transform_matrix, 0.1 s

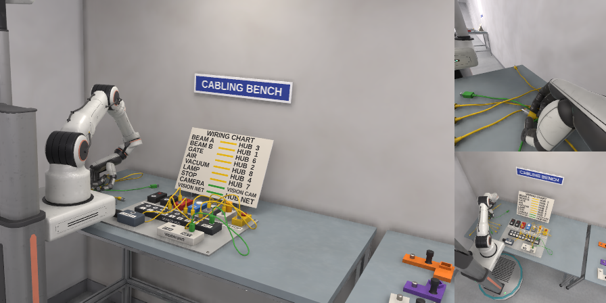R 466 261 -1, -40 -31 -86, -63 78 1, 1, tips 26 53 155, 25 89 155, 9 62 105, -14 57 94, -30 55 85. Base. Camera -961 -1194 671, 85 47 -22, 50 -87 6
matrix: -0.667 -0.626 -0.403 0.466 -0.543 0.780 -0.313 0.261 0.511 0.010 -0.860 -0.001; gripper: 0.001; thumb: 0.026 0.053 0.155; index: 0.025 0.089 0.155; middle: 0.009 0.062 0.105; ring: -0.014 0.057 0.094; little: -0.030 0.055 0.085
base: 0.000 0.000 0.000

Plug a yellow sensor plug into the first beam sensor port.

matrix: -0.668 -0.624 -0.405 0.466 -0.538 0.781 -0.317 0.261 0.514 0.006 -0.858 -0.005; gripper: 0.000; thumb: 0.025 0.056 0.152; index: 0.025 0.085 0.154; middle: 0.009 0.061 0.101; ring: -0.014 0.057 0.090; little: -0.029 0.056 0.081
